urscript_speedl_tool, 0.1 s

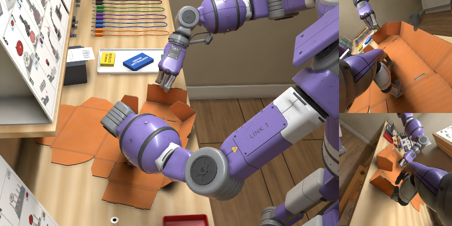R 21 853 1191, -23 97 -10, -23 -15 -96, 1, tips 17 35 102, 19 58 105, 6 43 69, -10 40 61. L -53 911 968, -2 100 -1, -25 -2 -97, 30, tips 16 -16 107, 16 -78 107, 6 -44 74, -10 -40 66. Base. Camera 909, 2 62 79, 100 -4 0

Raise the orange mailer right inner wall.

speedl(in_tool([0.009, 0.033, 0.047, 0.51, -0.02, -0.14]), a=5) # right
rq_move(239) # right
set_thumb([0.002, -0.012, 0.014]) # right
set_index([0.000, 0.000, 0.000]) # right
set_middle([0.000, 0.000, 0.000]) # right
set_ring([0.000, 0.000, 0.000]) # right
speedl(in_tool([0.000, 0.000, 0.000, 0.00, 0.00, 0.00]), a=5) # left
rq_move(163) # left
set_thumb([0.000, 0.000, 0.000]) # left
set_index([0.000, 0.000, 0.000]) # left
set_middle([0.000, 0.000, 0.000]) # left
set_ring([0.000, 0.000, 0.000]) # left
set_base([0.000, 0.000, 0.00])
